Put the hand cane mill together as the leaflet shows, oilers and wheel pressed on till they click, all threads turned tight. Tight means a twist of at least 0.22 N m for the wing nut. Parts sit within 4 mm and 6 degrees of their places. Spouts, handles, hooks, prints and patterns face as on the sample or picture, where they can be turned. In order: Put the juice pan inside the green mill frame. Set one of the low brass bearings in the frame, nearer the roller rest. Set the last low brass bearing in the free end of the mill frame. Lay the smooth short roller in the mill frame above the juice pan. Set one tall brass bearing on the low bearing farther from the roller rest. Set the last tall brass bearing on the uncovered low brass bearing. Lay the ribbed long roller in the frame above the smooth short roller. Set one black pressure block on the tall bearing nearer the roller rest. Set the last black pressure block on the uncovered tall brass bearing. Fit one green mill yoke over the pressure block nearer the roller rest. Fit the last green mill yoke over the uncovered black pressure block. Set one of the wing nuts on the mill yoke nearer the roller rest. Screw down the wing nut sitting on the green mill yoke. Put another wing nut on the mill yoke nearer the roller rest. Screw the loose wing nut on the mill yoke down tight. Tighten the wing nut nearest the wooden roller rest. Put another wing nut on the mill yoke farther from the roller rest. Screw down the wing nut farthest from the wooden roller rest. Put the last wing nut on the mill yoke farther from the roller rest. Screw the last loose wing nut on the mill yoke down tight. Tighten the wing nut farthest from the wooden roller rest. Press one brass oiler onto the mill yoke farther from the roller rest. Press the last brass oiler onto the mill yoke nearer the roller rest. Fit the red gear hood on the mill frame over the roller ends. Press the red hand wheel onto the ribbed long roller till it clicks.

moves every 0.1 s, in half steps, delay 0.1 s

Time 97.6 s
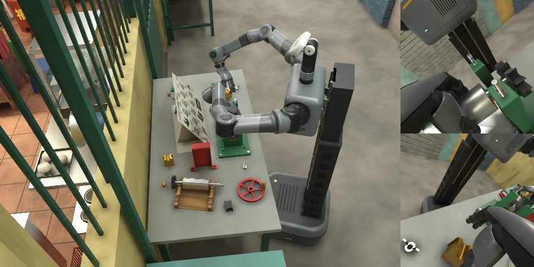C548 R513871683500600500545500411096t517487622i529606623m506606625r487540566e574786690 L512861592500600498400500497046t516487624i526424625m506424625r485423621e503786514

L503512500e498508507
L502502499e498504504
L502496499
hold
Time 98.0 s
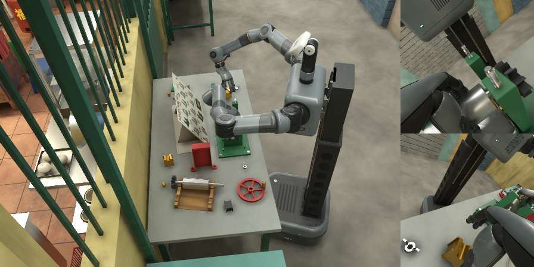C548 R513871683500600500545500410096t517487622i529606623m506606625r487540566e574786690 L512865593500600497400500498046t516487623i526424625m506424625r485423621e502789515

hold
L502492499r500508499
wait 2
Rr500499505
Rr500501525
Rr499527549
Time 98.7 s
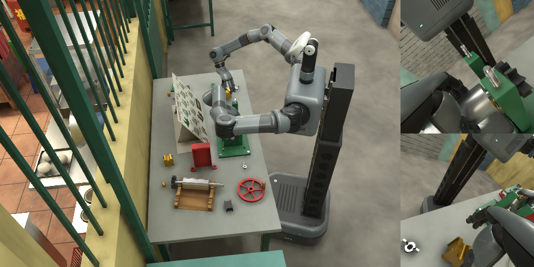C548 R513871683500600500545500411096t517487622i529606623m506606625r487539570e574786690 L512865593500600497400500498046t516487623i526424625m506424625r485422621e502789515

Rr496555548
Rr495563526
Rr497537505
Rr498518498
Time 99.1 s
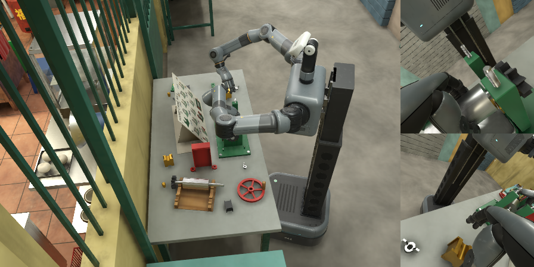C548 R513871683500600500545500411096t517487622i529606623m506606625r483600623e574786690 L512865593500600497400500498046t516487623i526424625m506424625r485422621e502789515

hold
hold
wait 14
Lt507449480r500509498
hold
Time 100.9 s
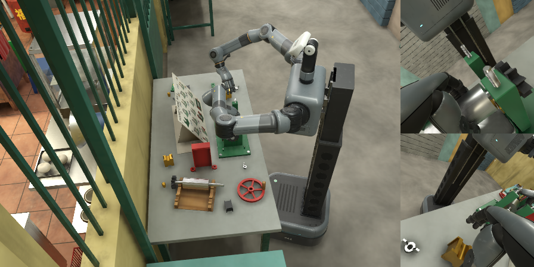C548 R513871683500600500545500411096t517487622i529606623m506606625r482606622e574786690 L512865593500600497400500498046t516487623i526424625m506424625r485422621e502789515

hold
Rt500511502i500497501m500497499r500497500 L503496500t506450481i498528492r500508499
Rt500516502i499491501m500491499r501491500 L503504500t505453484i498527493m500515496r500507499
R502500499t500517501i499487501m500489500r501489499 L502510499t505455485i498526493m500514496r500507499
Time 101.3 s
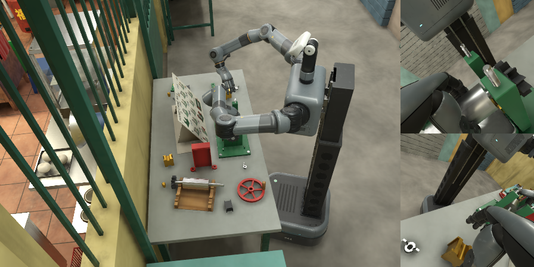C548 R513871683500600500545500411095t517493623i529604624m506604625r482604622e574786690 L512866593500600497400500498046t517487624i526424625m506424625r485423621e502789515

R502502499t500512500i499488500m500487500r501490499 L502514499t504456486i498525494r500507499e500502503
R502502499t500512500i499489500m500487500r501489500 L503512500t504457486r500507499e499500506
R502502499t500508500i499488500m500488500r501488500 L503510500t504458487i498524494r500507499
R503502497t500509500i500498500m500499500r501493500 L503504500m500514496r500507499
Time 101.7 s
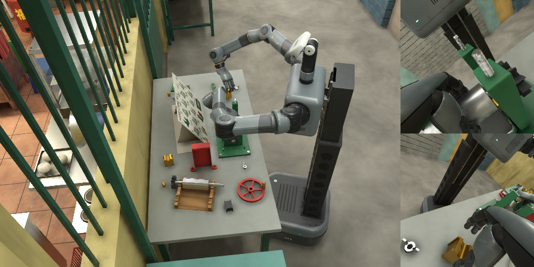C548 R513872683500600500545500411057t517512624i527585625m506586624r484587621e574786690 L512871593500600497400500498046t517487624i526424625m506423625r485422622e502791517

R502502499t501517498i500494500m500498500r500495500 L500500500t504459487r500507499
R502502499500502500500t500499500i500496500m500495500r500497500 L500496500m500513496r500507499
R502502499t500506499i499493500m500495500r500496500
R502504499t500492501i500499500m500496500
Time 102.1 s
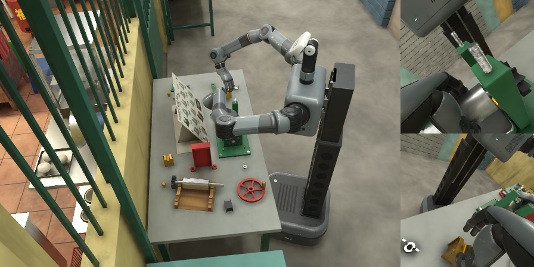C548 R513872683500600500544500410045t517519623i527580625m506582625r484582621e574786690 L512872593500600498400500498046t517487623i526424625m506424625r485423621e502791517

Lt503460488r500507499
R500502497
R500502497
R502502499
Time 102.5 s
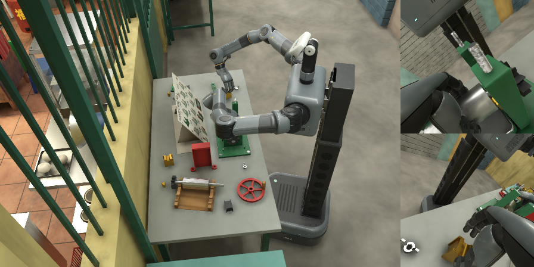C548 R513873682500600500544500410049t517514624i527580625m506580625r484580621e574787690 L512872593500600498400500498046t517487623i526424625m506424625r485423622e502791517

R500502500
R500502500
R502502499500502503500
R502502499
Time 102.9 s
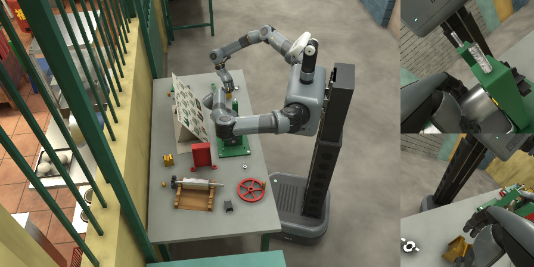C548 R513874682500600500544500410050t517514624i527580625m506580625r484580621e574787690 L512872593500600498400500498046t517487623i526424625m506424625r485423621e502791517

R502500499500500500500
hold
hold
R500500500
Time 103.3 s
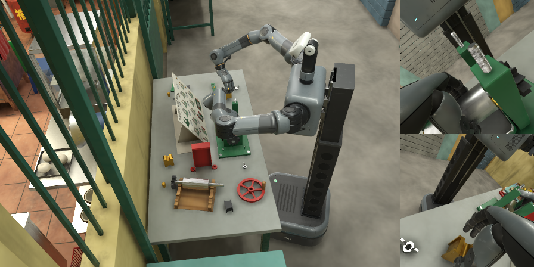C548 R513874682500600500543500410050t517514624i527580625m506580625r484580621e574787690 L512872593500600498400500498046t517487623i526424625m506424625r485423621e502791517

R500502500
R502504499
R502506499
R502512499
R500516500
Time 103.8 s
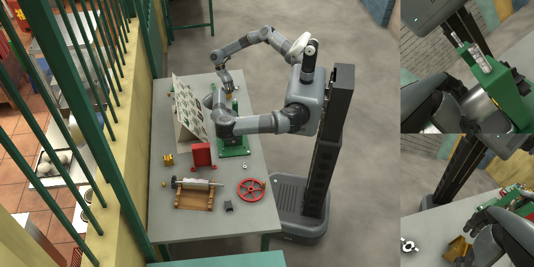C548 R513875682500600500543500410050t517514624i527580625m506580625r484580621e574788690 L512872593500600498400500498046t517487623i526424625m506424625r485423621e502791517

R500520500
R500520500e491502495
R502516499e495500497 Lt502460488i499523494r500506499
R500510500
